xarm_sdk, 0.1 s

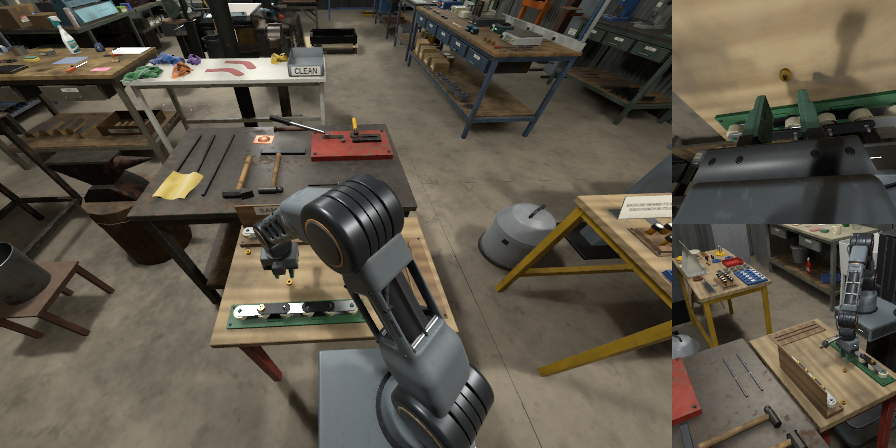R 405 298 83, -1 0 -100, 0 -100 0, 32. Base. Camera 19 163 724, 66 -3 -75, -5 -100 0
arm.set_servo_cartesian([405.2, 298.2, 83.2, -180.0, 0.3, 0.1])
arm.set_gripper_position(292)
base.move(0.0, 0.0, 0.0)

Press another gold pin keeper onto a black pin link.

arm.set_servo_cartesian([409.0, 295.3, 76.9, -180.1, 0.0, 0.1])
base.move(0.1, 0.0, 0.0)
